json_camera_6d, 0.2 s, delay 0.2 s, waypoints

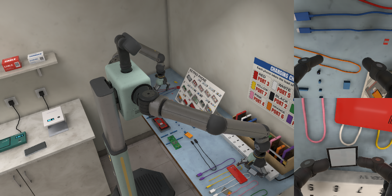R 610 422 1344, 8 79 61, -60 -45 66, 41, tips 0 -30 129, 23 85 141, 0 28 131, -23 88 141. L 131 -55 1998, 10 80 59, 90 -33 29, 64, tips 0 41 140, 23 -101 130, 0 -40 141, -23 -103 129. Base. Camera 2066, -10 -80 -59
{"right": {"position": [0.610, 0.422, 1.344], "rotation": [-0.794, 0.422, -0.437, -0.602, -0.450, 0.660], "gripper": 0.041, "thumb": [0.000, -0.030, 0.129], "index": [0.023, 0.085, 0.141], "middle": [0.000, 0.028, 0.131], "ring": [-0.023, 0.088, 0.141]}, "left": {"position": [0.131, -0.055, 1.998], "rotation": [-0.425, -0.505, 0.751, 0.899, -0.328, 0.289], "gripper": 0.064, "thumb": [0.000, 0.041, 0.140], "index": [0.023, -0.101, 0.130], "middle": [0.000, -0.040, 0.141], "ring": [-0.023, -0.103, 0.129]}, "base": [0.000, 0.000, 0.000]}

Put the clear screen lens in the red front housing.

{"right": {"position": [0.529, 0.371, 1.393], "rotation": [-0.793, 0.424, -0.438, -0.604, -0.450, 0.658], "gripper": 0.026, "thumb": [0.000, -0.026, 0.128], "index": [0.023, 0.084, 0.142], "middle": [0.000, 0.024, 0.129], "ring": [-0.023, 0.092, 0.137]}, "left": {"position": [0.130, -0.056, 1.998], "rotation": [-0.415, -0.498, 0.761, 0.903, -0.326, 0.279], "gripper": 0.064, "thumb": [0.000, 0.041, 0.139], "index": [0.023, -0.102, 0.130], "middle": [0.000, -0.041, 0.141], "ring": [-0.023, -0.103, 0.129]}, "base": [0.000, 0.000, 0.000]}
